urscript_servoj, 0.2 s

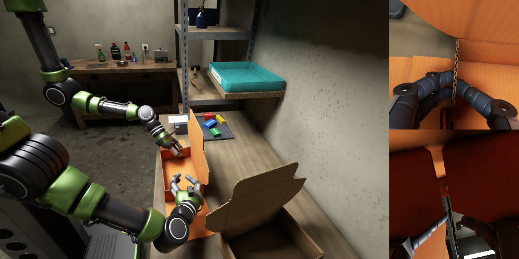R joints 14 14 43 92 -63 146, 519 -94 73, -5 98 -20, -99 -3 10, 17, tips 0 -17 146, 12 16 147, -12 16 147. L joints -12 -7 86 45 -46 69, 529 92 41, 58 4 -81, 5 -100 -1, 0, tips 0 8 145, 12 -8 146, -12 -8 147. Torso joints 816. Base. Camera 470 -557 599, 16 82 -55, 98 -18 1
servoj([0.2405, 0.2440, 0.7445, 1.6121, -1.0961, 2.5468]) # right
rq_move(222) # right
set_thumb([0.000, -0.017, 0.146]) # right
set_index([0.012, 0.016, 0.147]) # right
set_middle([-0.012, 0.016, 0.147]) # right
servoj([-0.2051, -0.1165, 1.5025, 0.7846, -0.7958, 1.1983]) # left
rq_move(255) # left
set_thumb([0.000, 0.008, 0.145]) # left
set_index([0.012, -0.008, 0.146]) # left
set_middle([-0.012, -0.008, 0.147]) # left
set_torso([0.816])
set_base([0.000, 0.000, 0.0000])

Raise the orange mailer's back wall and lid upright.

servoj([0.2344, 0.2909, 0.6129, 1.6688, -1.1292, 2.4691]) # right
rq_move(229) # right
set_thumb([0.000, -0.017, 0.145]) # right
set_index([0.012, 0.009, 0.145]) # right
set_middle([-0.012, 0.017, 0.146]) # right
servoj([-0.2037, -0.1119, 1.4949, 0.7846, -0.8046, 1.2032]) # left
rq_move(250) # left
set_thumb([0.000, 0.010, 0.145]) # left
set_index([0.012, -0.011, 0.146]) # left
set_middle([-0.012, -0.011, 0.147]) # left
set_torso([0.814])
set_base([0.000, 0.000, 0.0002])
